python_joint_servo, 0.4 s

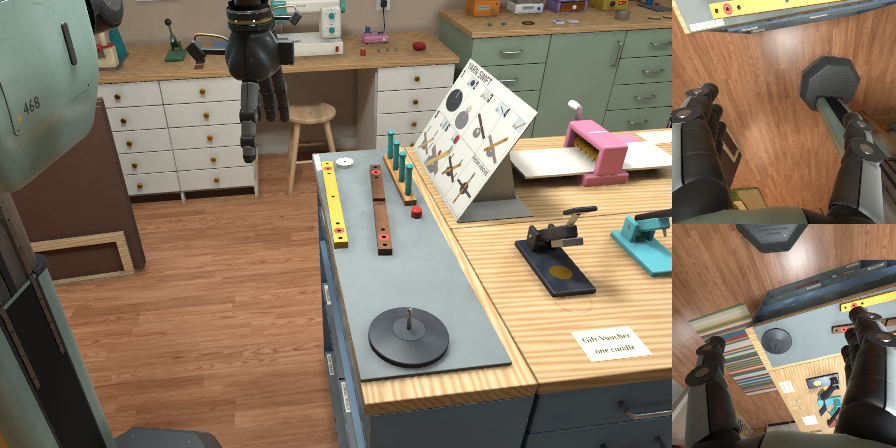R joints 132 3 -107 107 -63 36 106, 407 59 1232, 0 0 -100, 0 100 0, 126, tips 0 -75 145, 23 74 147, 0 74 147, -23 74 147. L joints 16 129 -19 132 -64 27 -143, 316 462 1195, 0 0 -100, 0 -100 0, 126, tips 0 76 145, 23 -74 147, 0 -74 147, -23 -74 147. Torso joints 869. Base. Camera 599 -676 1544, -9 84 -54, 100 10 -2
right.servo_j([2.311, 0.053, -1.866, 1.863, -1.098, 0.636, 1.854])
right.gripper.move(0.126)
right.move_thumb(0.000, -0.075, 0.145)
right.move_index(0.023, 0.074, 0.147)
right.move_middle(0.000, 0.074, 0.147)
right.move_ring(-0.023, 0.074, 0.147)
left.servo_j([0.276, 2.250, -0.330, 2.306, -1.111, 0.476, -2.503])
left.gripper.move(0.126)
left.move_thumb(0.000, 0.076, 0.145)
left.move_index(0.023, -0.074, 0.147)
left.move_middle(0.000, -0.074, 0.147)
left.move_ring(-0.023, -0.074, 0.147)
torso.move(0.869)
base.move(0.000, 0.000, 0.000)

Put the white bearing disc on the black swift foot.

right.servo_j([2.315, 0.048, -1.857, 1.868, -1.100, 0.636, 1.865])
left.servo_j([0.297, 2.254, -0.352, 2.311, -1.111, 0.476, -2.513])
base.move(0.088, -0.028, 0.080)
